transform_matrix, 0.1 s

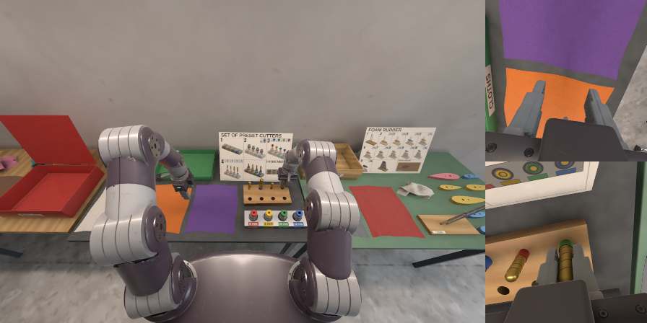R 535 -233 73, 1 0 -100, -1 -100 0, 19. L 431 258 168, 0 -1 -100, -100 1 0, 52. Base. Head 0 48. Camera 22 0 838, 67 0 -74, 0 -100 0
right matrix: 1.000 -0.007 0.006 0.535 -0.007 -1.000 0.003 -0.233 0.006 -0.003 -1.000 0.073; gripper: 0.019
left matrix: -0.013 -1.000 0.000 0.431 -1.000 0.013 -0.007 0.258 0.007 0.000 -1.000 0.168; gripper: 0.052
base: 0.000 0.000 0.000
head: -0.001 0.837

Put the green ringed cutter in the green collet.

right matrix: 1.000 -0.007 0.006 0.535 -0.007 -1.000 0.004 -0.233 0.006 -0.004 -1.000 0.073; gripper: 0.000
left matrix: -0.011 -1.000 -0.001 0.431 -1.000 0.011 -0.007 0.258 0.007 0.001 -1.000 0.168
